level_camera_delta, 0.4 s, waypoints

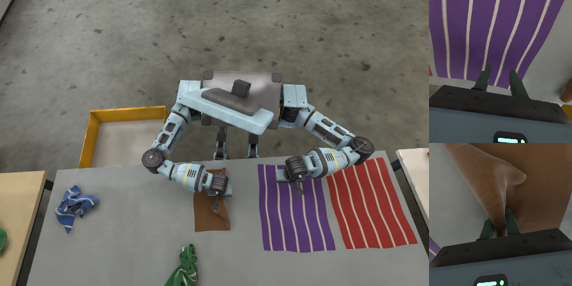R -30 1185 297, 0 100 1, -100 0 0, 21. L 276 1091 332, 0 100 1, -100 0 -1, 39. Base. Camera 2000, -4 89 45, 100 5 0

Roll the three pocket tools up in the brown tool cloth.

R497498499500500483494 L500500500
